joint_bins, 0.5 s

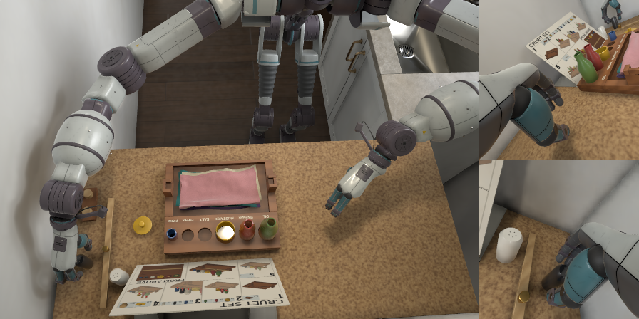R joints 89 60 -46 60 63 -61 10, 862 -719 67, 2 1 -100, 96 -29 1, 58, tips 21 19 153, 30 97 155, 6 97 154. L joints 133 50 -113 121 48 -33 57, 710 40 132, 23 -19 -95, -72 62 -30, 40, tips 21 -28 153, 30 -88 155, 6 -88 154. Torso joints 437. Base. Camera 1051 -296 1214, -41 4 -91, 2 100 3

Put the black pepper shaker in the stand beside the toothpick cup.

128 128 128 128 128 128 128 88 128 135 128 128 121 128 128 121 128 128 128 128 128 128 128 128 85 128 128 128 128 128 128 128 128 128 128 128 128 128
